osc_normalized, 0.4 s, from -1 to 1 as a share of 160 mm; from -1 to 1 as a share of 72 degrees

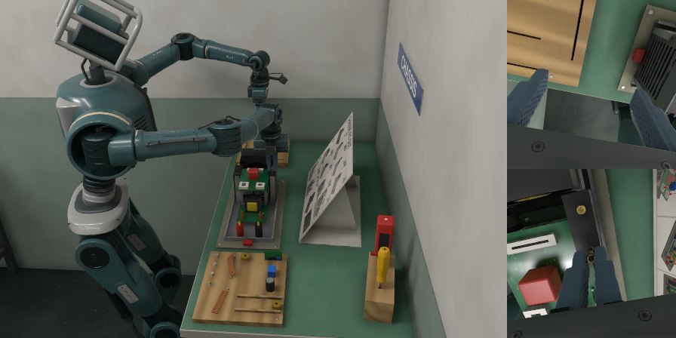R 523 53 136, 3 10 -99, 97 -23 1, 8. L 524 298 215, 0 0 -100, -24 -97 0, 84. Base. Camera 308 -1383 995, 9 85 -51, 99 -13 -4

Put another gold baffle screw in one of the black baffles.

[-0.001, -0.002, -0.057, -0.005, 0.000, 0.000, 0.87, 0.000, 0.000, 0.000, 0.000, 0.000, 0.000, -0.53, 0.000, 0.000, 0.000]
